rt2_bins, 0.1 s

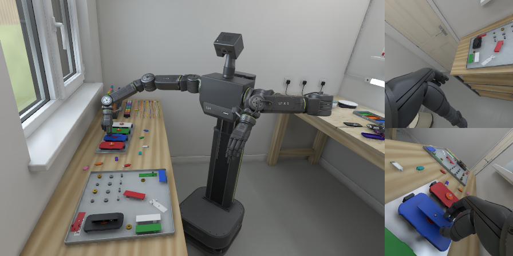R 452 -563 860, -2 1 -100, 71 71 -1, 19, tips 13 24 104, 20 55 105, 5 56 105, -9 36 48, -18 35 43. L 476 272 1083, 0 0 -100, -100 0 0, 81, tips 13 10 103, 18 -89 104, 3 -90 105, -11 -90 102, -24 -88 86. Base. Camera 1231 556 1525, -76 -50 -42, -57 81 8

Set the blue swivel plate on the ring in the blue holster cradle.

0 128 128 127 128 128 128 244 128 128 128 128 128 128 128 128 128 128 128 128 128 128 128 128 128 128 128 128 128 0 128 128 128 128 128 128 128 128 128 128 128 128 128 128 128 128 128 128
